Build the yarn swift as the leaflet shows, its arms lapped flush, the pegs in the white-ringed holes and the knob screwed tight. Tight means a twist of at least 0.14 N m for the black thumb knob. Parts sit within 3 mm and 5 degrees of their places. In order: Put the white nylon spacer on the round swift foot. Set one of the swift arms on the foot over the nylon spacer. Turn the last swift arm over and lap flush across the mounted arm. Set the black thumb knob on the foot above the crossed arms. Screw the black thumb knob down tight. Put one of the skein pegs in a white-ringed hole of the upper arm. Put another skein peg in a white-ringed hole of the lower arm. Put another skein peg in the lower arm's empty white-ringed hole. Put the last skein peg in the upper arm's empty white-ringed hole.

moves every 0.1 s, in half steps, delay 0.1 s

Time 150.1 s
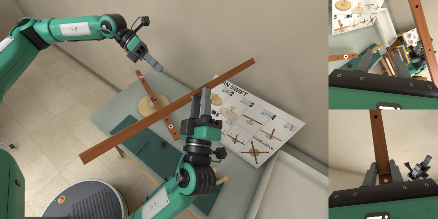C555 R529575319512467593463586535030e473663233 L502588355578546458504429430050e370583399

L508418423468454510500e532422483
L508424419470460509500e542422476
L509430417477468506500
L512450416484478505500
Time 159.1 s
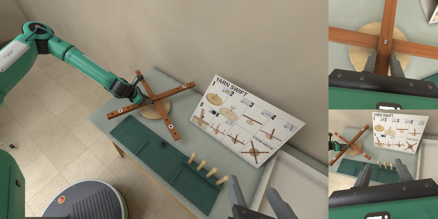C555 R543572261523564573595500470056e514615174 L485673387559576526545496411029e373588399

L499502502503498504500
L500502500
hold
hold
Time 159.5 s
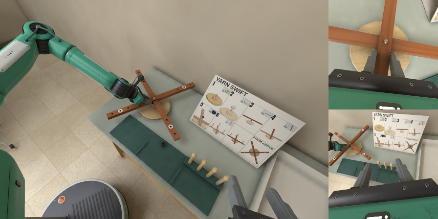C555 R543572261523564573595500470056e514615174 L485673387557577527545498411029e374588399

hold
L500500500502500501500
L498504499504500502500
L498506499
L499506497500500500518
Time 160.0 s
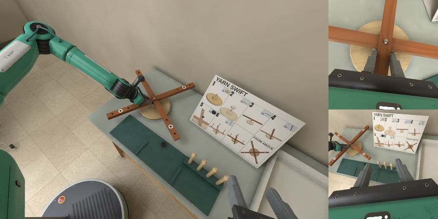C555 R543572261523564573595500470056e514615174 L485674387557578528545499411029e375588399

hold
L498500499500500500500
L498500499
hold
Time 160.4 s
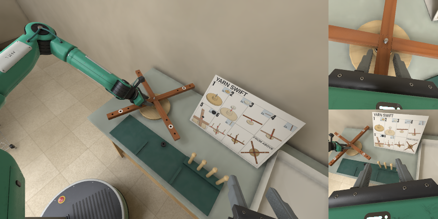C555 R543572261523564573595500470056e514615174 L485675387556578528545499411047e375589399

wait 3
L498498499
hold
hold
L486482493
L473464486
L474454477e478476502
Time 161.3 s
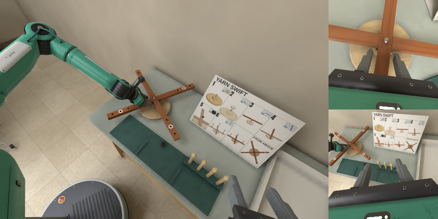C555 R543572261523564573595500470056e514615174 L485674387556578528545499411047e374589399

L484454469499502502500e494476499
L509466453497506510500e527474496
L535482437495512518500e570472487
L554490422495518527500
